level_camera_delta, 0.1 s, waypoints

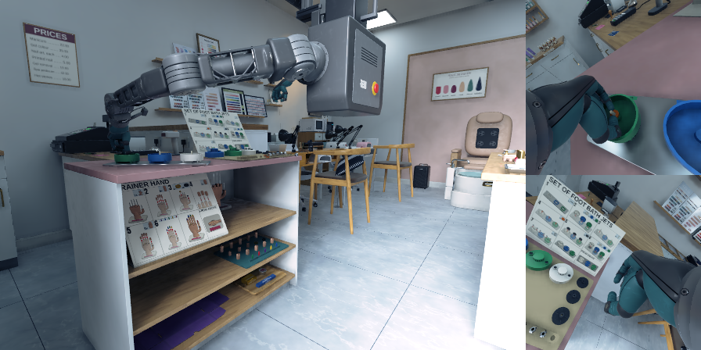R 97 -186 1611, 0 100 0, -75 -1 66, 11, tips 17 29 107, 17 65 108, 7 44 74, -10 40 66. L -541 81 1063, 11 99 7, 69 -3 -72, 6, tips 16 -31 106, 18 -58 108, 6 -45 65, -10 -42 57. Base. Camera 916, 0 15 99, 100 0 0

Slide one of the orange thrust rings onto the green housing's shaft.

R499501499500500500501t500499500i500500500m500500500r500500498 L500500500500500501494t500498498i502506497m500501500r500501500 B500500500
